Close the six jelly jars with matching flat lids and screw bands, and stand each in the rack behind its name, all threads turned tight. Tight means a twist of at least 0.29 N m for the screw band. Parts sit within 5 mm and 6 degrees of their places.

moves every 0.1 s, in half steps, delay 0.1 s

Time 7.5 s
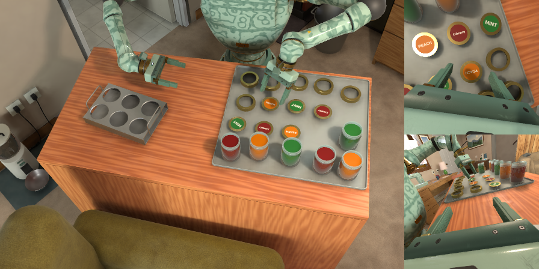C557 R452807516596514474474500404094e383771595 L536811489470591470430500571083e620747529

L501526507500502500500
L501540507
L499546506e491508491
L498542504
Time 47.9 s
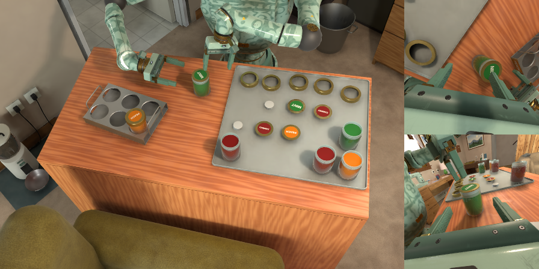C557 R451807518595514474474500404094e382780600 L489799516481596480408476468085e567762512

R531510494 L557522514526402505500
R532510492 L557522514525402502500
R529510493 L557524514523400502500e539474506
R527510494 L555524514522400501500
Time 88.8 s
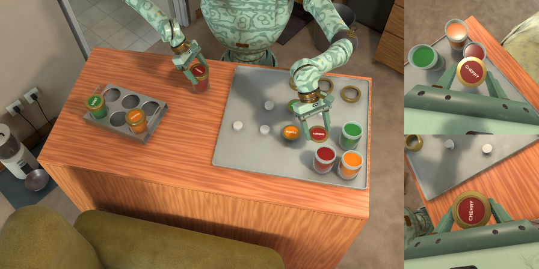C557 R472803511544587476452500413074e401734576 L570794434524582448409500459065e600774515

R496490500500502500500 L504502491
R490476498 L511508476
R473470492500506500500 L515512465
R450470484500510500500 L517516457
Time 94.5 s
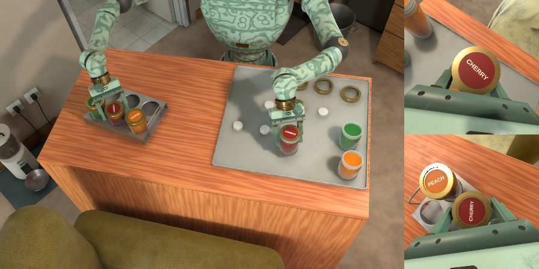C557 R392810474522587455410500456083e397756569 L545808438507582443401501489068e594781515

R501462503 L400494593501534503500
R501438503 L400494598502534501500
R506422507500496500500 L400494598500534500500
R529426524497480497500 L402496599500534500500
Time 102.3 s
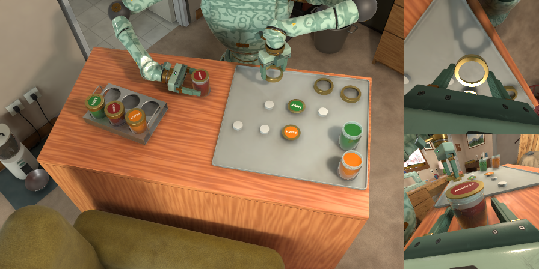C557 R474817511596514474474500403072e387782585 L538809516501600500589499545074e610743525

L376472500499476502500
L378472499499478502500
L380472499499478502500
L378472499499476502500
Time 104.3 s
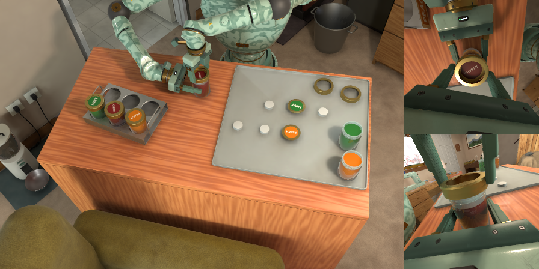C557 R474817511596514474474500404066e387782585 L471802511500600500559500581074e540738528

L502510501500528500500
R499500502500498500500 L502504501500554500500
L502502501500580500500
R499498502500496500500 L502502501500600500500
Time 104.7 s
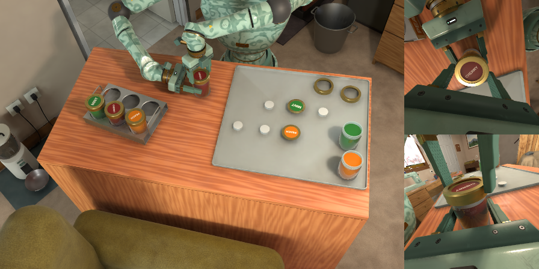C557 R474817511596514474474500403066e388782584 L471803511500600500579500561074e541741526

L503502499500606500500
R499498502500498500500 L503502499500608500500
R499498502500498500500 L503502499499608502500
R499498502500496500500 L503502499499608502500
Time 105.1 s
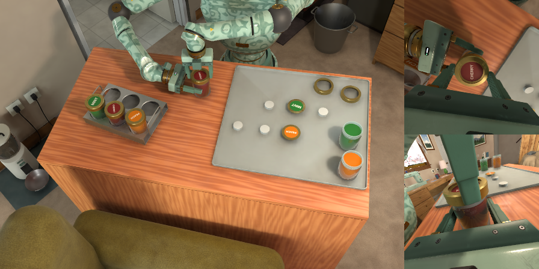C557 R474817511596514476476500403066e388782584 L471804511500600500599500487074e542748523

L503502497500608500500
R497500503 L503504497500608500500
R497500503498496499500 L503502497500608500500
L503502497500608500500
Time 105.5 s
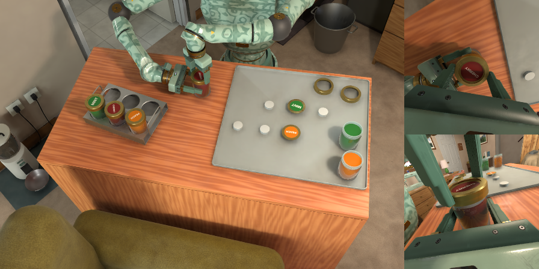C557 R474817511596514477477500403066e388782583 L471804511500600500559500419074e542756521

L503504497502606501500
R498500504498498499500 L503504497502608501500
R498500504498496499500 L503504497500608500500
L502504496500606500500e492542503
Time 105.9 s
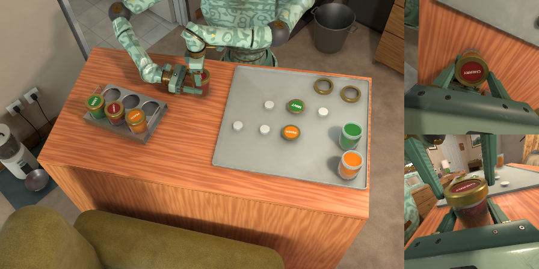C557 R474817511597514479479501402066e388782582 L471804511500600500482500402074e541763520

R498500504499496502500 L503502497500608500500
R498500504499496502500 L504502495500608500500
L502502496500608500500e496520505
R500500504497496501500 L502504496499608502500e500506500
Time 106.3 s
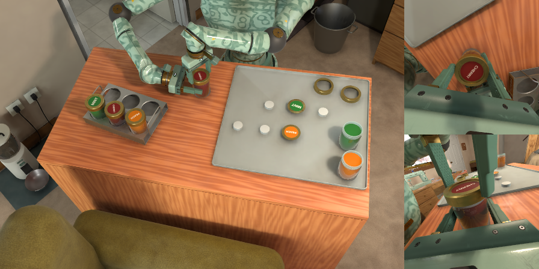C557 R474817511597513481481501402066e389782582 L471804511500600500417500445074e539771521

L502504496497608501500e503502499
R500500504499496502500 L502502496497606501500e500502500
L502502496497606501500e503502499
R500500504499496502500 L501502498498608504500e503504499
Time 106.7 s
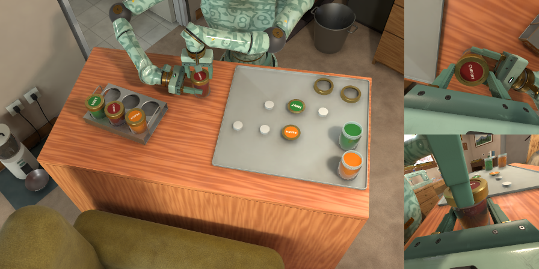C557 R474817511598514483483500402066e389782581 L471804511501600501402500522074e538771521

L501502498498608504500e503508499
R500500504500496500500 L501502498498608504500e501508498
R500500504500496500500 L500502500501608503500e503506499
R500500504500496500500 L502502501501610503500e503504497
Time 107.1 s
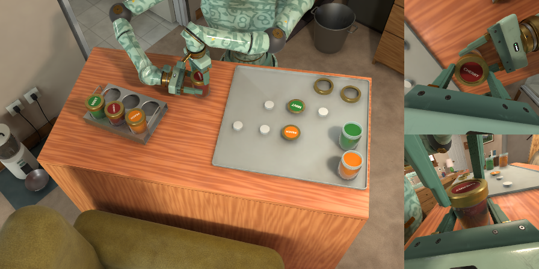C557 R474817511598514484484501401066e389782580 L471804511501600499448501586074e538772521

R502500505497496501500 L502502501501608503500e505502498
R502500505500496500500 L504502502502606501500
R500500504500496500500 L504502502502590501500
R500500504 L502502501502572501500
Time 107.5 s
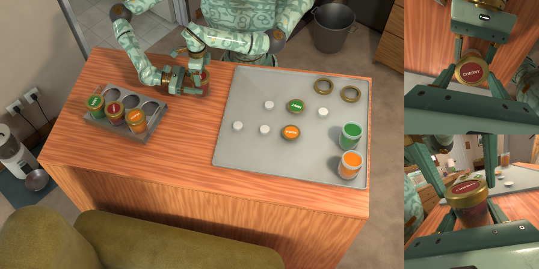C557 R474817512598514486486500401066e390782580 L471804511500600499524501597074e539773521

R500500504499496502500 L504502502503554499500
L504502502503538499500
L504502502503520499500
L502502501
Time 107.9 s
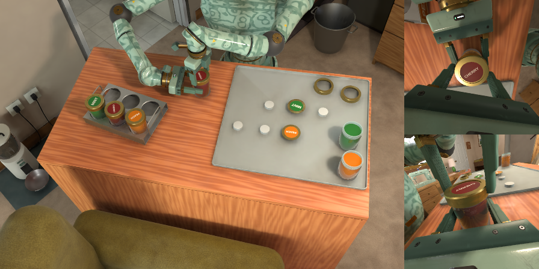C557 R474817512598513486486500401066e390782580 L471804511500600500555501583074e538776522

hold
hold
R499500502499496502527 L502502501501504498518
hold
hold
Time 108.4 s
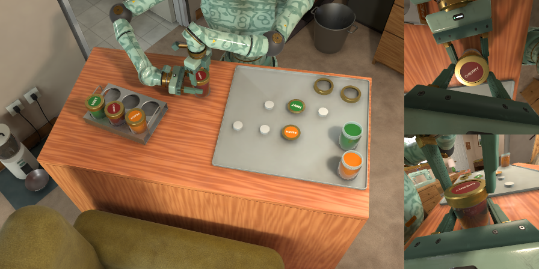C557 R474817512598513486486500401066e390782580 L471804511500600500556500583075e538776522

R502498501
L501496503500502500500
L501482503
L504468500499498502500
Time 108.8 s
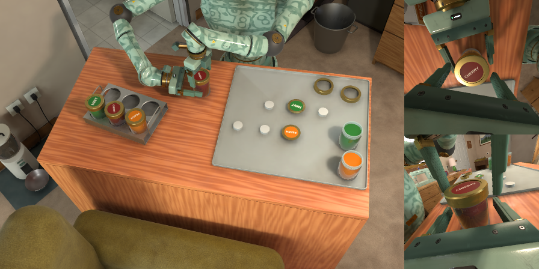C557 R474817512598514488488500401093e390782579 L471805511500600500557500582092e537776522

L527468492498482504500
L555478485495464507497
L582494477493446510500
R502498501501500503500 L599508474493436510500
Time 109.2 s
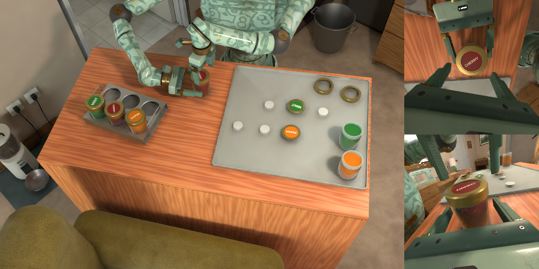C557 R474817512598514488488500401093e390781579 L477799509497600498546503589089e545772518

R501496503501498513500 L609516472493428512500
R501492503503496528500 L611520471493426512500
R502488501506496546500 L616522470494426515500
R502486501507498564500 L618522471494426515497
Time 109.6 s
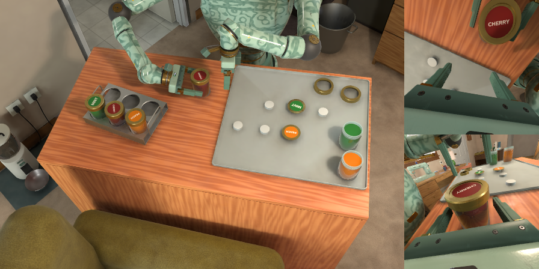C557 R474816512596524489489500401093e390777579 L499802503491599488495511599089e572774512

R500484500510506577500e531354474 L619524469494424515500e623518519
R498482499512516582500e553338473 L619524469491424516500e620520529
R495482498514526572500e562364479 L619524469491426516500e614518539
R495486498512532558500e557402486 L619522469490426517500
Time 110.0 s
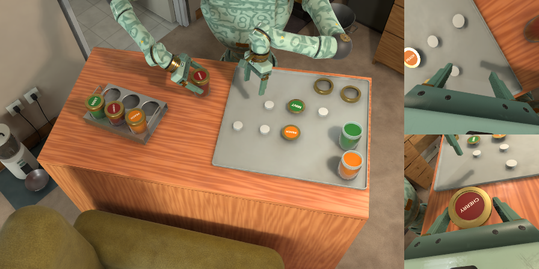C557 R474813512570571490485501401093e396749574 L525807497488596476442512580086e599777515

R496490500510528542500e545438487 L613520471490430517500
R499494502508520526500e532466488 L605520474491436516500
R500496500504512511500 L588516478492446514497
R500498500501504503500 L571512483493458510497
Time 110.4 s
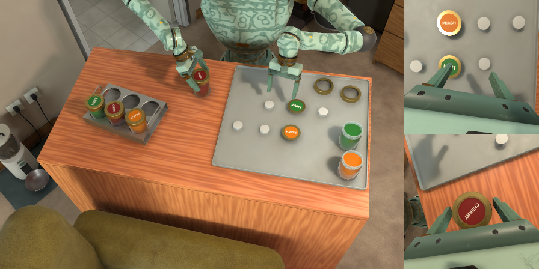C557 R473811512541590485466500406093e406734571 L549812490491593464408506539086e621781527

L547508488495472507497
L530504491498482505500
L515502496499490502500
hold
